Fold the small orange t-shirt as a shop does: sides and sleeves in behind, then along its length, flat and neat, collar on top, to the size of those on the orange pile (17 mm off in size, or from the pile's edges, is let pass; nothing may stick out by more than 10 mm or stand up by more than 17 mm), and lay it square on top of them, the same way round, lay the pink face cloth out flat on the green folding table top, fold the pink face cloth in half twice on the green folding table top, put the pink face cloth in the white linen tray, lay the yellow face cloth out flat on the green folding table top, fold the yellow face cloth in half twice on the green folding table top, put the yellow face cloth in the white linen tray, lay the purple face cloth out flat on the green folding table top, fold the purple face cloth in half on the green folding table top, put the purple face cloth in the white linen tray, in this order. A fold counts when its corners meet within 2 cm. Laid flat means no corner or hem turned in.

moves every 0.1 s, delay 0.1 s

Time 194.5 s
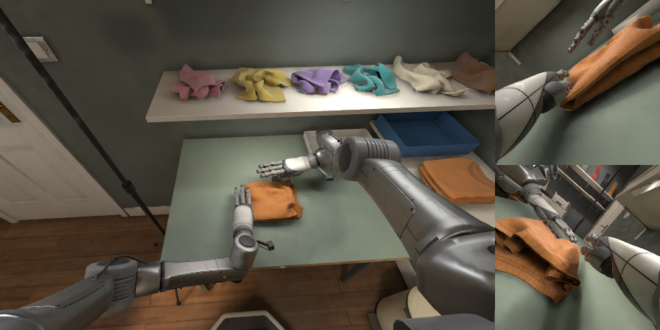C550 R534686383459591497409459494040t530604601i529655604m505666610r481657605e566591328 L497698349498591541506541409039t530396601i529345605m505334610r481343605e421636275

Re503507496
hold
Re501508496
hold
Re498508496
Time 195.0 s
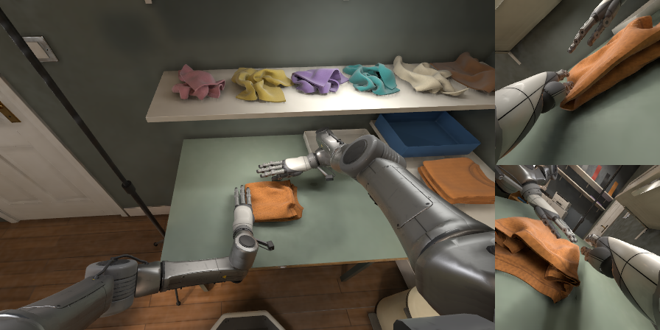C550 R534686383459591497409459494040t530604601i529655604m505666610r481657605e568592327 L498698349498591541506541409039t530396601i529345605m505334610r481343605e421636275

Re496509496
Re493510496
Re488510496
R499494500501500499500e481508498
R500490499502500499500e473503500
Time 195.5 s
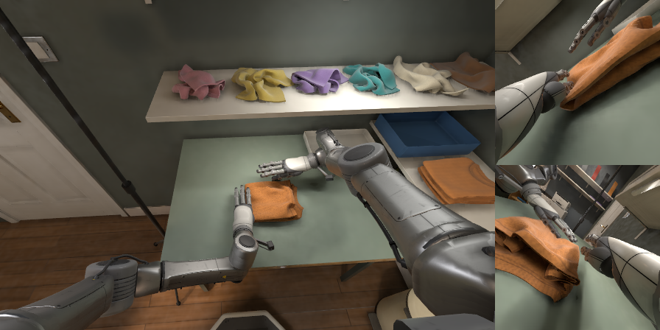C550 R534686383459591497409459494040t530604601i529655604m505666610r481657605e567596325 L497698349498591541506541409039t530396601i529345605m505334610r481343605e421636275

R498492490500500499500e469499502
R497494485e472496503
R499491485499500499500
R501487481
R501487475
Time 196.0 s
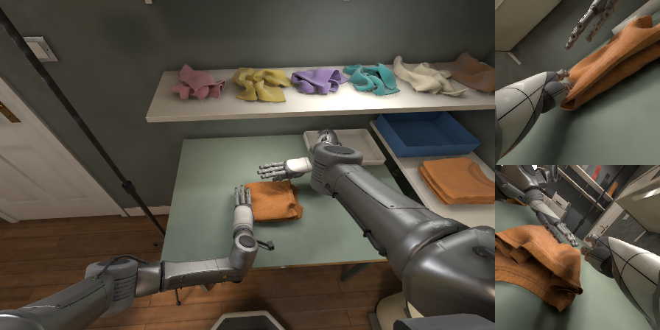C550 R535683378459591498409459495040t530604601i529655604m505666610r481657605e549596326 L498698349498591541506541409039t530396601i529345605m505334610r481343605e421636275

R501492472e474493499
R502496471e484490502 Lt500500499
R503498470e487490502
R503498470e489490502
R502498471e493489503 Lt500500501
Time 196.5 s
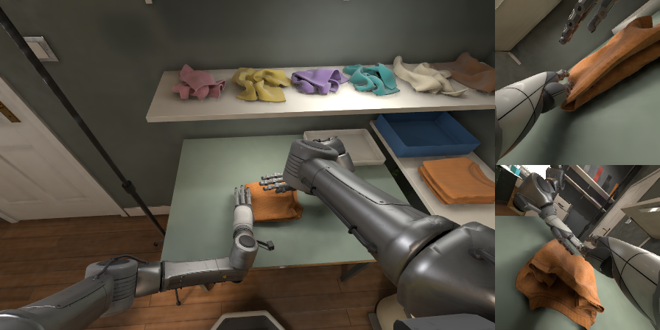C550 R536680362460591499409460495040t530604601i529655604m505666610r481657605e533591325 L498698349498591541506541409039t531395600i529345605m505334610r481343605e421636275

R502500472e497490504
R502507474e503495504 Lt500500501
R502511478e508499503
R502511485e508502501
R502508492e507503501
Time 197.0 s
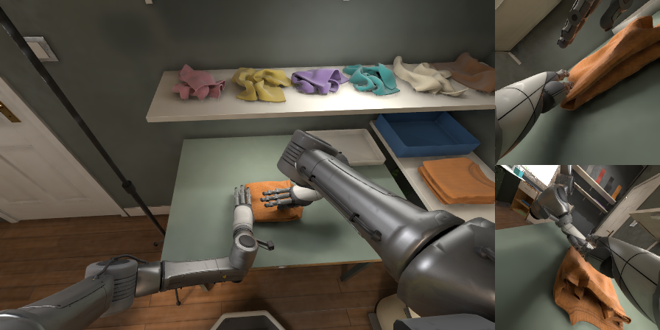C550 R537684348459591498409459495040t530604601i529655604m505666610r481657605e531587327 L498698349498591541506541409039t530395601i529345605m505334610r481343605e422637275

R501503497
hold
hold
hold
R500499499
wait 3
R500500499e500505498
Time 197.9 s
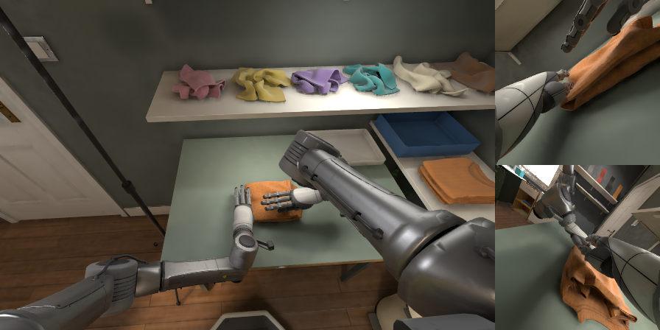C550 R537686346460592498409460494040t530604601i529655604m505666610r481657605e532588327 L498698349498591541506541409039t530395601i529345605m505334610r481343605e421636275

Re494512492
R500499499e489518487
Re488521485
Re490522484
Re491522484
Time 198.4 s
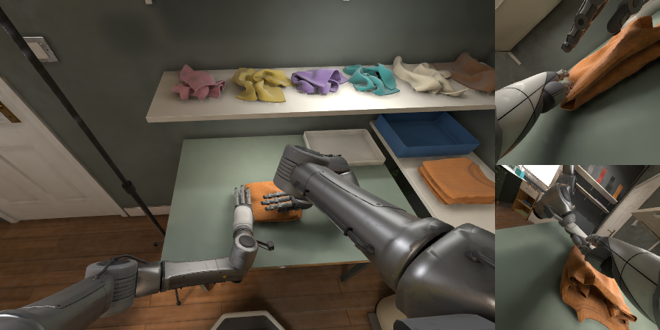C550 R537686347460592497409460495040t530604601i529655604m505666610r481657605e528594322 L498698349498591541506541409039t530395601i529345605m505334610r481343605e422636275

Re494520485
hold
Re500505496
L500500499
hold
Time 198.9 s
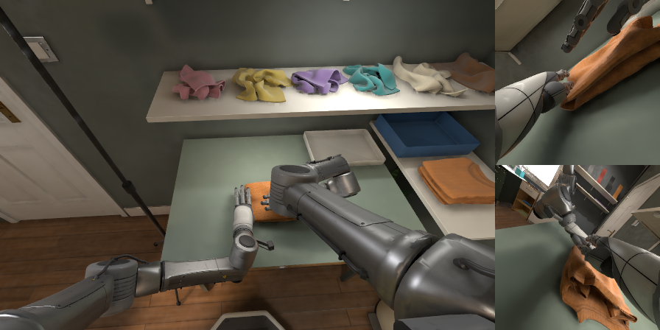C550 R537686347460592497409460494040t530604601i529655604m505666610r481657605e524602316 L498698349498591541506541409039t530395601i529345605m505334610r481343605e422636275

hold
R500504499
R500509499e508503502
R500511499e511501504 L500499499
R500511499e511501504
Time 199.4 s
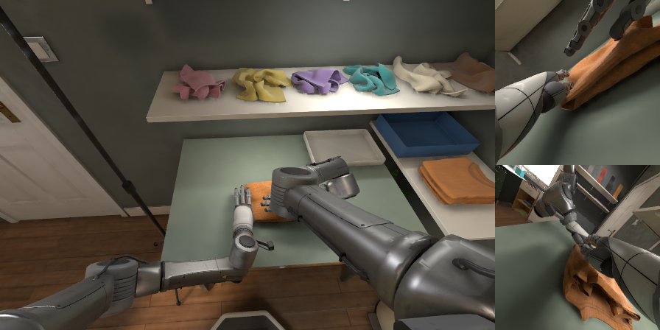C550 R537688346460592498409460495040t530604601i529655604m505666610r481657605e525603316 L498698349498591541506541409039t530395601i529345605m505334610r481343605e422637275

R500511499500500500500e510503503
R500510499e510503502
R500505499
hold
hold
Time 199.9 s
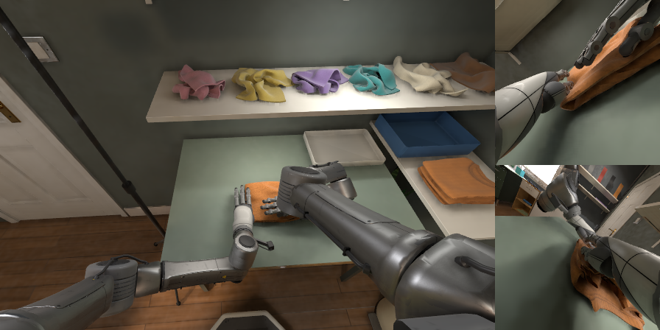C550 R537694346460591497409460495040t530604601i529655604m505666610r481657605e530604317 L498698349498591541506541409039t530395601i529345605m505334610r481343605e422636275

hold
R500501499
R500504499e506500503
R500505499e508499504
R500504500e508499503
R500502499
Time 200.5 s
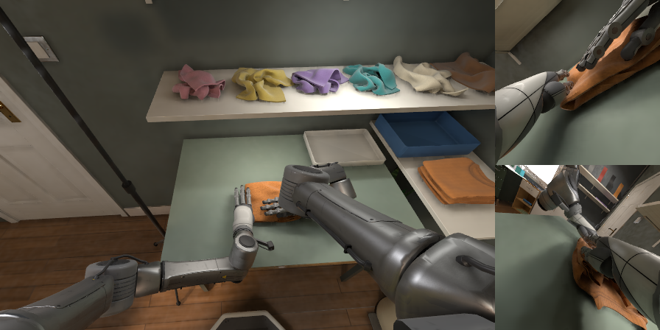C550 R537696346460591498409460495040t530604601i529655604m505666610r481657605e531603318 L498698349498591541506541409039t530395601i529345605m505334610r481343605e422636275

hold
hold
hold
R500501499
R500503499e506499503
R500503499e507498504
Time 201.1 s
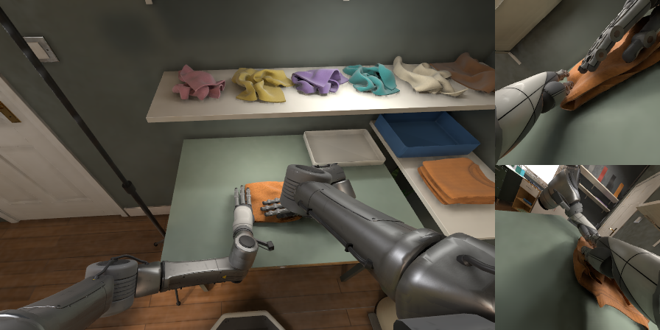C550 R537697346460591498409460495039t531605601i529655604m505666610r481657605e532604318 L498698349498591541506541409039t530395601i529345605m505334610r481343605e422636275

R500502500e507499503
Re505500502
Rt499498503
R499500499
Rt499497504
